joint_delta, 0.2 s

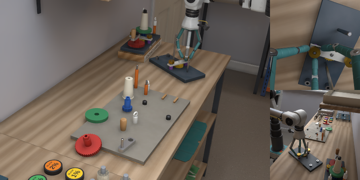R joints 94 60 -95 54 -87 85 123, 622 -524 61, 0 0 -100, 63 78 0, 30, tips 0 -21 199, 19 11 199, -19 10 199. Torso joints 316. Base. Camera 55 1030 746, 42 -78 -47, -87 -50 6

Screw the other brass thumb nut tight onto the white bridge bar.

R496503508504495498151504t500499500i502501500m498501500 B500500500
